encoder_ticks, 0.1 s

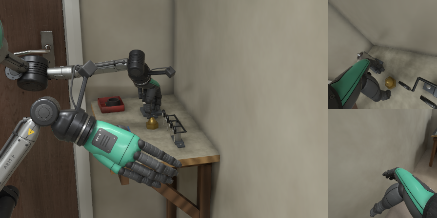R joints 7 23 4 141 11 -82 89, 493 -243 249, 65 50 -57, 58 -81 -5, 96, tips 15 -12 123, 21 106 124, 4 106 125, -13 107 122, -28 104 102. L joints 34 44 -23 90 12 -96 79, 537 439 62, 0 1 -100, -37 -93 -1, 59, tips 15 -10 124, 24 -84 126, 7 -84 125, -10 -41 66, -22 -39 60. Torso joints 270. Base. Camera 432 -1109 692, 9 92 -37, 100 -9 0
2132,2311,2094,3650,2168,1114,3060,96,15,-12,123,21,106,124,4,106,125,-13,107,122,-28,104,102,2434,2549,1786,3068,2188,957,2949,59,15,-10,124,24,-84,126,7,-84,125,-10,-41,66,-22,-39,60,270,0,0,2048

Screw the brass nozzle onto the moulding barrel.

2132,2311,2094,3650,2168,1113,3060,96,15,-12,123,21,106,124,4,106,125,-13,107,122,-28,104,102,2419,2544,1782,3054,2182,984,2954,53,15,-14,124,24,-82,126,7,-82,125,-10,-40,65,-21,-39,59,270,0,0,2048
